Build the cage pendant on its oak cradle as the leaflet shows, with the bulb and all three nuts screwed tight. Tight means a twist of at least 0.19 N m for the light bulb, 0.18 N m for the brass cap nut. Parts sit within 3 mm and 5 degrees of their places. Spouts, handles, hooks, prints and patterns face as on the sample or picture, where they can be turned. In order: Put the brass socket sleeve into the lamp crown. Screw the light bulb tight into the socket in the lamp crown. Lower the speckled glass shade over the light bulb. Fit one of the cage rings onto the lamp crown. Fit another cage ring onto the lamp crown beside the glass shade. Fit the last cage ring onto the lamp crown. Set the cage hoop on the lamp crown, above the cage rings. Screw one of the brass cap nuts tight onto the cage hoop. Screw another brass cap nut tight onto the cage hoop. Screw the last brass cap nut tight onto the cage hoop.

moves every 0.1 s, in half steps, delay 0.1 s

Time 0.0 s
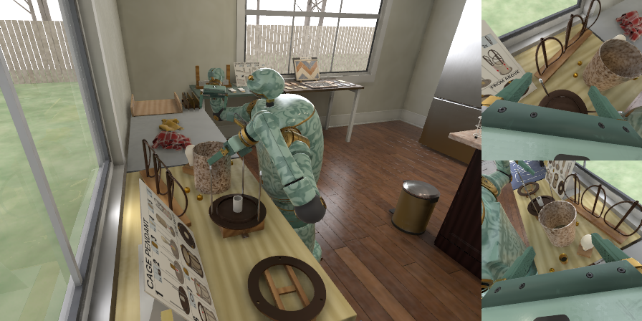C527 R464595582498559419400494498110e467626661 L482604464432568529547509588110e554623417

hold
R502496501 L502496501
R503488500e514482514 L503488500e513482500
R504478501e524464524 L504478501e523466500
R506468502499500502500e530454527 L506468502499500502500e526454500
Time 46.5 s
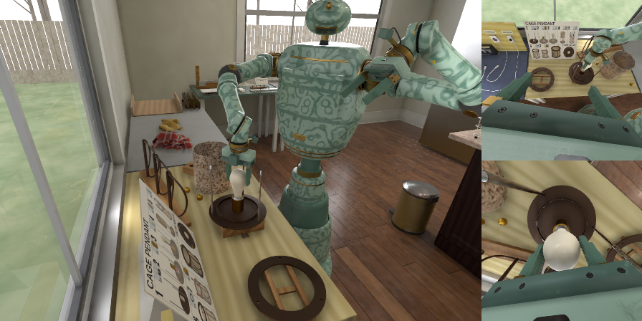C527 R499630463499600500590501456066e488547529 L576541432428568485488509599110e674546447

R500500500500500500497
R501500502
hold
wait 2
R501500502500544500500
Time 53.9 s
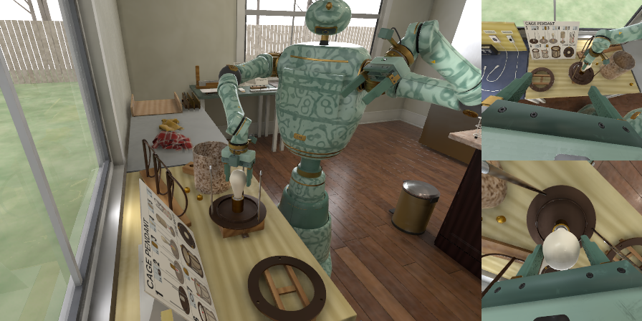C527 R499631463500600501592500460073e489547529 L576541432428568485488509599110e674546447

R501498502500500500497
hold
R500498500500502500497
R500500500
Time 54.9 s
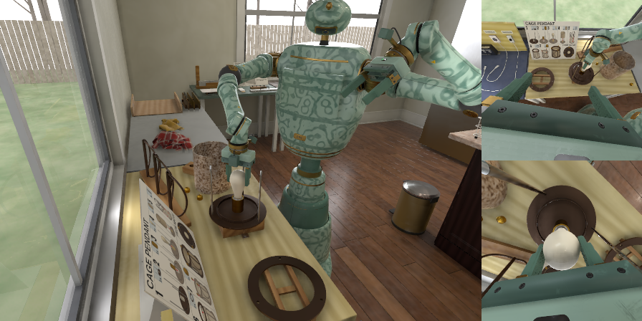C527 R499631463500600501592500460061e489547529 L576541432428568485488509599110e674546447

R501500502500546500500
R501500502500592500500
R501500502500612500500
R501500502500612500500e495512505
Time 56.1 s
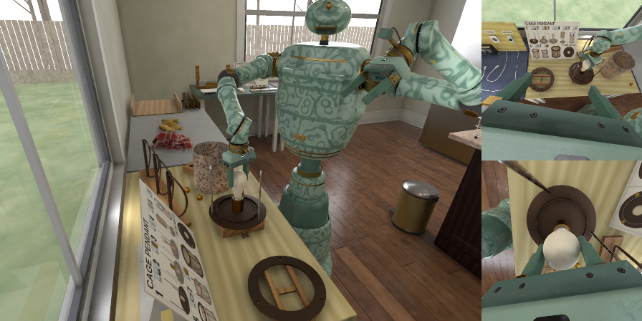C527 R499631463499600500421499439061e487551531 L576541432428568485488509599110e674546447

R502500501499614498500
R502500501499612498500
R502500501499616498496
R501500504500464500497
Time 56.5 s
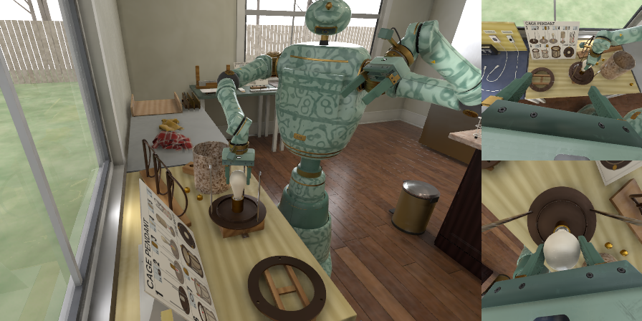C527 R499631463499600499401499512063e487553531 L576541432428568485488509599110e674546447

hold
hold
R500500506502494501500
hold
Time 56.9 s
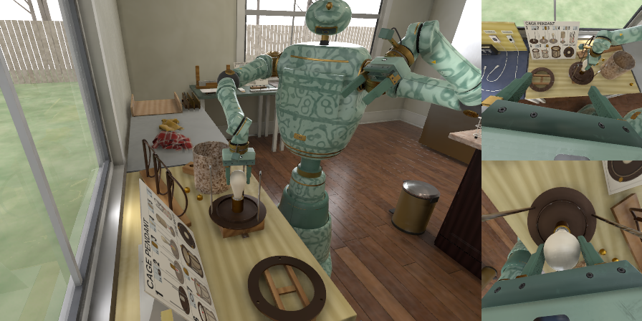C527 R499631463499600499401499486062e487552531 L576541432428568485488509599110e674546447

R500500506501510502500
R499500504500528500500
R500500506500542500500
R500500506502546501500
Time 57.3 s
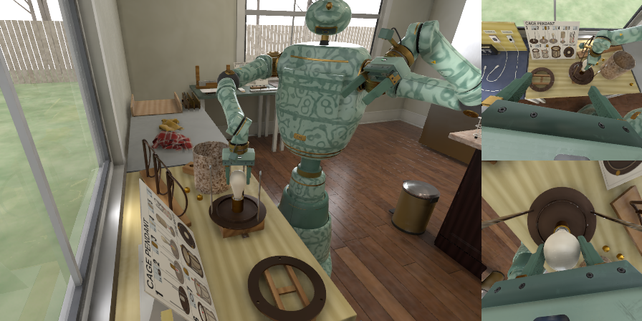C527 R499631463499600499400499499062e487552531 L576541432428568485488509599110e674546447

R500500506502546499500
R502500506502546499500
R502500506500536500500
R502500506500522500500
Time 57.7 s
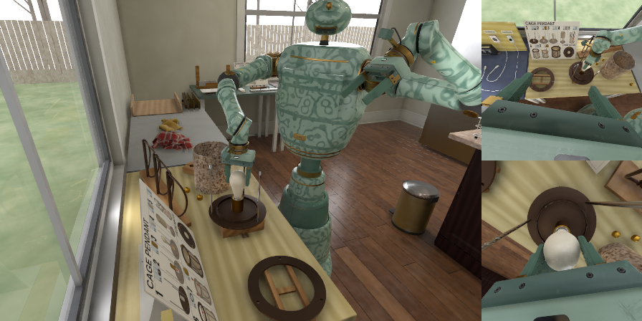C527 R499631463499600500404499529063e487553531 L576541432428568485488509599110e674546447

hold
hold
hold
R501500502502506499511
hold
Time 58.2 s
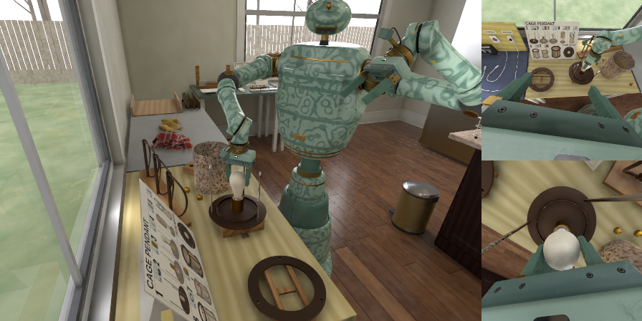C527 R499631463499600499406499533062e487553531 L576541432428568485488509599110e674546447

hold
hold
R501488502
R501468502
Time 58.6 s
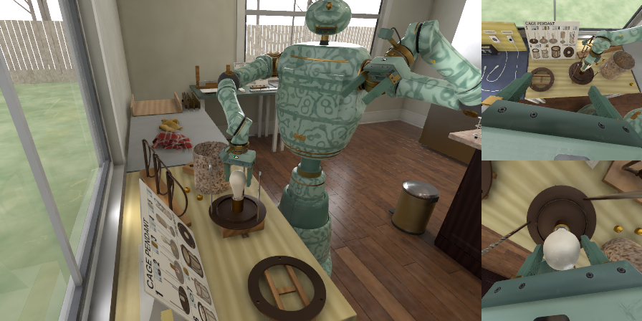C527 R499631463499600500406499535073e487553531 L576541432428568485488509599110e674546447

R497440503498500501500
R493416506494498502500
R479420522488492503497
R456446550481486505500
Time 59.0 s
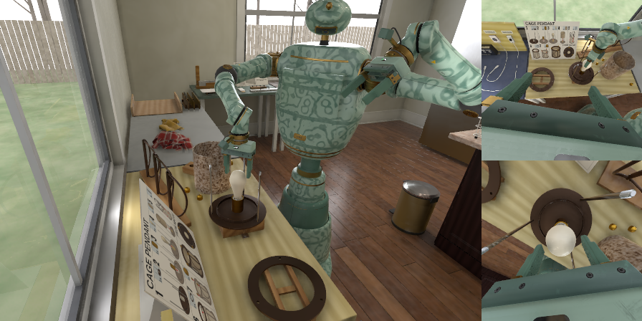C527 R498620464498600498406499535073e484546533 L576541432428568485488509599110e674546447

R437474572477484507497
R431488580477486507500
R432496582478486504497
R432504582480486504500
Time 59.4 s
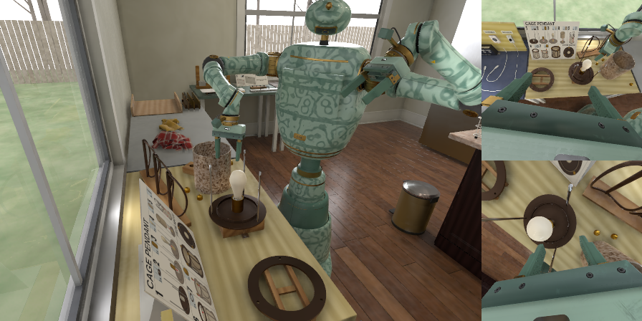C527 R487612476494598482403499526067e468541553 L576541432428568485488509599110e674546447

R433508579480486504497
R433510579480486504500
R433510579480488502497
R434512581480488502500
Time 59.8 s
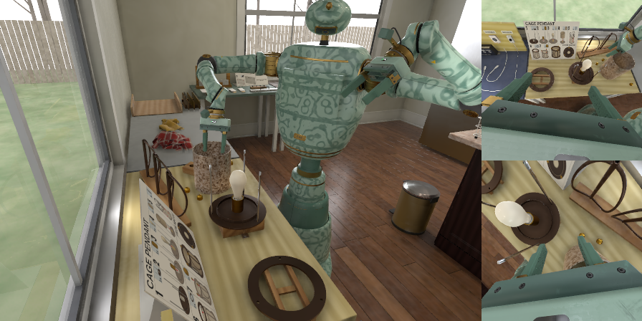C527 R473614493495594467401500515061e460543580 L576541432428568485488509599110e674546447

R436514581480488502497
R435518579480486502500
R436520576479486500497
R438524574477486500500
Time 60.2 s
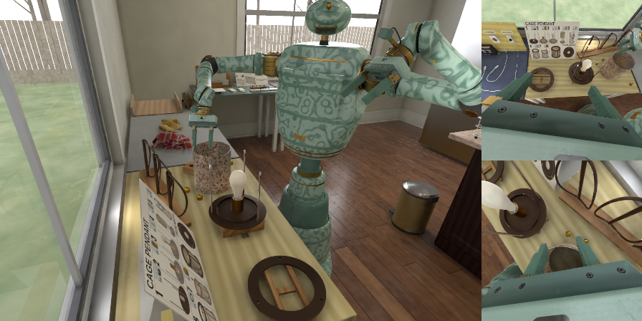C527 R457617512498587451400501504052e462547611 L576541432428568485488509599110e674546447

R450522560479488500497
R468520540484490501500
R485514521489492499497
R492508508494496500500
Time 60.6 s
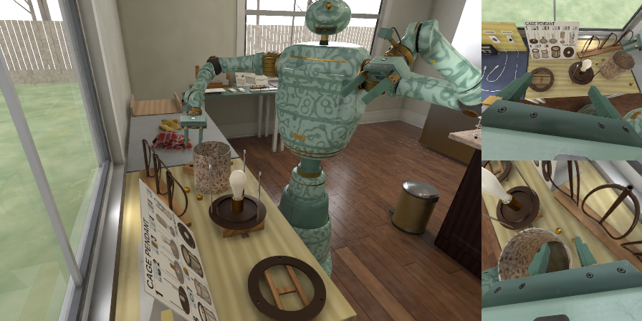C527 R448622524503580440400501496046e465549620 L576541432428568485488509599110e674546447

R497502503498498501497
R499502502
R501500502500500500497
hold
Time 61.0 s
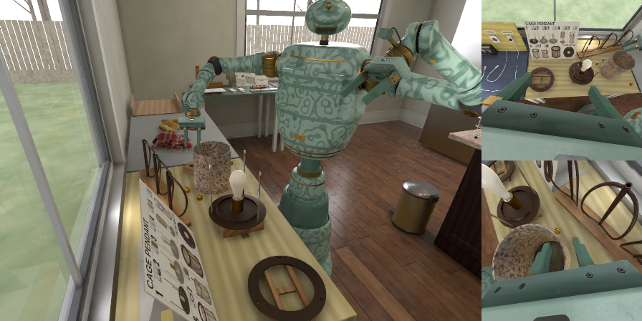C527 R447623524504579438400501495043e466549621 L576541432428568485488509599110e674546447

R502500499500500500497
hold
R500500500500500500497
R500506500498498501500
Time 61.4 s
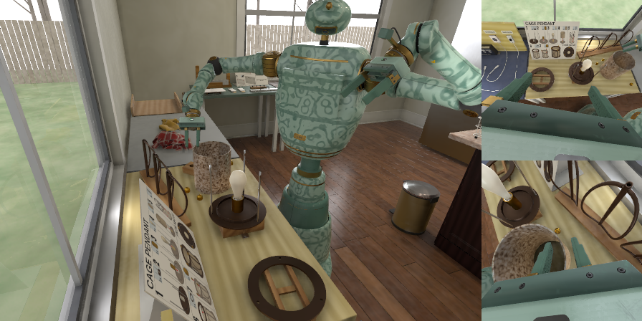C527 R447623524504579438400501495037e466549621 L576541432428568485488509599110e674546447

R501522498497496503500
R501536498497496503500
R502546499
R500544500500498500500
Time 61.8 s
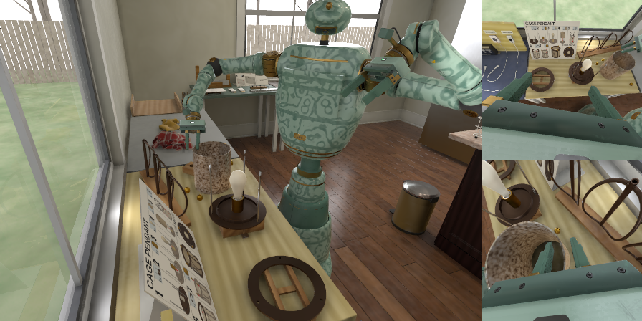C527 R448627524504578437400500492034e465551619 L576541432428568485488509599110e674546447

R500540500
R500526500
R501512502
hold
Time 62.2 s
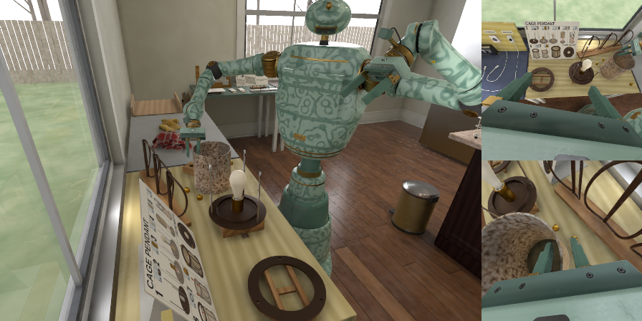C527 R448635524505578437400500491034e465554617 L576541432428568485488509599110e674546447

hold
R500500500500500500466
hold
hold
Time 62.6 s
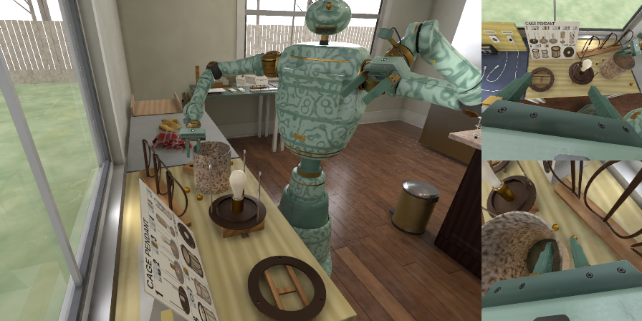C527 R448636524505578437400500491019e465554617 L576541432428568485488509599110e674546447

hold
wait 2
R500478500
R500454500
R502418499
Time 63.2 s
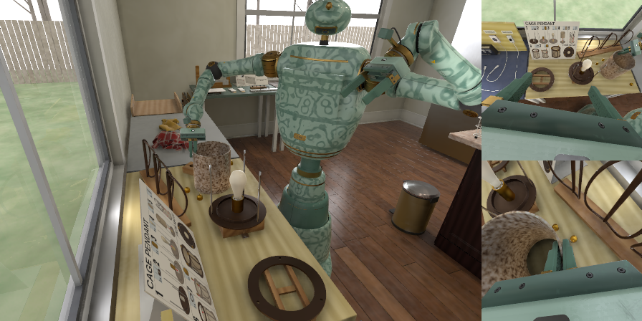C527 R447635524505578437400499491007e465554617 L576541432428568485488509599110e674546447

R506392500
R504380499
R504384499
R505386495497504497500
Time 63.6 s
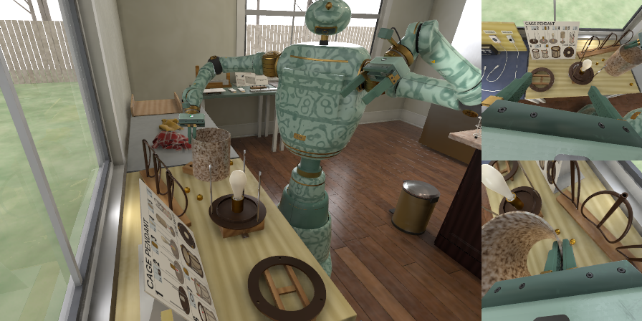C527 R447613524504578438400498491007e467546624 L576541432428568485488509599110e674546447

R509386487497506497500
R514386475497506497500e496476495
R521392463497506497500e490476480
R526400451497508497500e484476467
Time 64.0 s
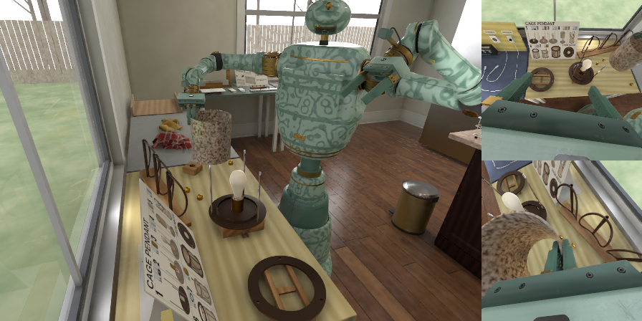C527 R448594522502578438400498494007e467543625 L576541432428568485488509599110e674546447

R532406443499510496500e481476454
R535416434499510496500e477472442
R540426428497508497500
R544434421497508497500
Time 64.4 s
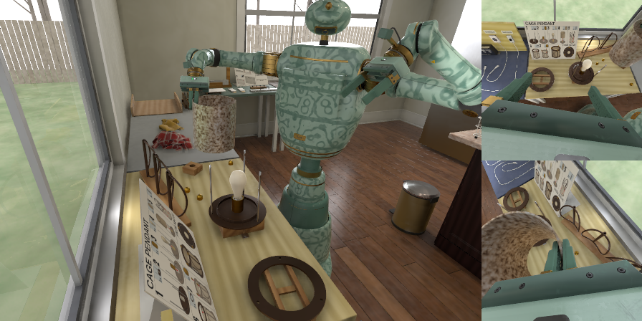C527 R453575509497578438400497501007e463538615 L576541432428568485488509599110e674546447

R547442418498508494500
R548452414500510494500
R550460411501510496500
R551470409499510496500
